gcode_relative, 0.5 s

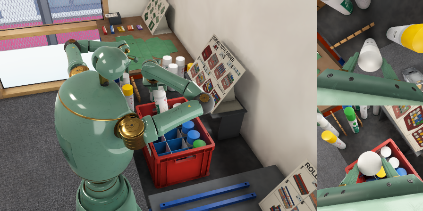R 392 15 365, 42 26 -87, 73 -66 15, 63. L 436 441 191, 0 0 -100, -87 -49 0, 63. Base. Camera -332 -957 1264, 46 61 -64, 80 -60 1

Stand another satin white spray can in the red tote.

T1 G91 G1 X24.3 Y-8.4 Z-82.6 A2.7 B7.5 C0.2 S53.3
T2 G91 G1 X0.8 Y0.0 Z-2.0 A0.0 B0.2 C0.0 S52.8
